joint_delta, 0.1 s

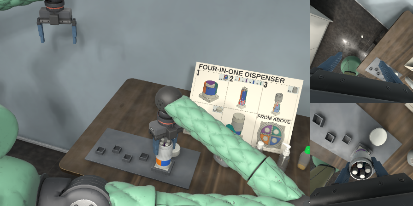R joints -34 82 46 139 94 -102 -162, 447 -471 847, 0 0 -100, 44 -90 0, 59. L joints 115 17 -92 81 -67 98 -115, 794 -74 1095, 0 0 -100, 0 -100 0, 110. Torso joints 451. Camera -445 -336 1661, 82 -8 -57, -6 -100 5

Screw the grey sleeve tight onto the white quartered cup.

R499499498499498501499490 L500500500499500500500500
